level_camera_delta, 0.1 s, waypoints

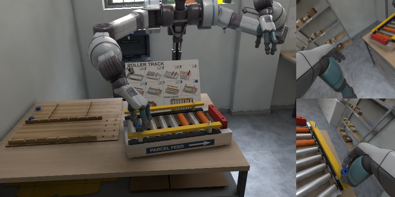R -60 508 858, 1 100 1, 69 0 -72, 22, tips 21 37 153, 33 79 154, 8 78 155. L 601 332 1311, 0 100 0, -4 0 100, 119, tips 21 14 152, 30 -130 154, 6 -130 154. Base. Camera 1512, -2 42 91, 100 5 0

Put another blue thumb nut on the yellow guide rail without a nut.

R500507500501500500485t501509498i499496499m500494498 L500500501t500500500i500500500 B500500500
